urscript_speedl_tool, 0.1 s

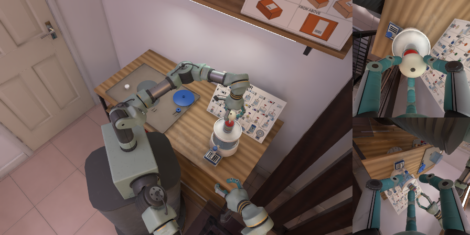R 192 969 334, -28 64 71, -23 -77 60, 40, tips 0 -28 147, 24 14 147, -24 14 147. L 270 963 714, 0 100 -1, -34 1 94, 55, tips 0 38 146, 27 -16 147, -32 -19 146. Base. Camera 1268, -1 81 59, 100 2 0

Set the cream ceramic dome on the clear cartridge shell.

speedl(in_tool([0.000, 0.000, 0.000, 0.00, 0.00, 0.00]), a=5) # right
rq_move(183) # right
set_thumb([0.000, 0.000, 0.000]) # right
set_index([0.000, 0.000, 0.000]) # right
set_middle([0.000, 0.000, 0.000]) # right
speedl(in_tool([-0.013, -0.033, 0.052, -0.05, 0.03, 0.00]), a=5) # left
rq_move(183) # left
set_thumb([0.000, 0.000, 0.000]) # left
set_index([0.000, 0.000, 0.000]) # left
set_middle([-0.006, 0.015, 0.005]) # left
set_base([0.000, 0.000, 0.00])
